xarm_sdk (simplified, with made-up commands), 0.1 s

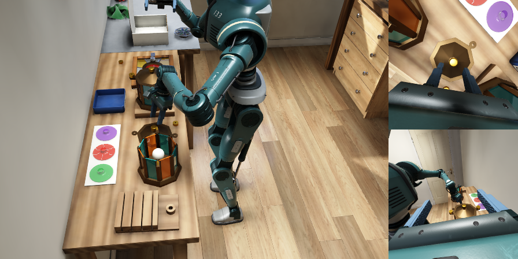R 347 -160 388, 3 100 -7, 100 -3 8, 110. L 378 226 88, 25 14 -96, 52 -85 1, 46. Base. Camera 286 1304 1033, -4 -73 -69, -100 6 0
right.set_servo_cartesian([346.9, -159.5, 387.6, 132.6, -84.1, 135.8])
right.set_gripper_position(850)
left.set_servo_cartesian([377.7, 226.4, 88.2, 179.3, -16.8, 31.7])
left.set_gripper_position(357)
base.move(0.0, 0.0, 0.0)

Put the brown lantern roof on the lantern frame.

left.set_servo_cartesian([378.8, 227.4, 83.7, 179.3, -16.8, 31.7])
base.move(-0.2, 0.1, 0.0)
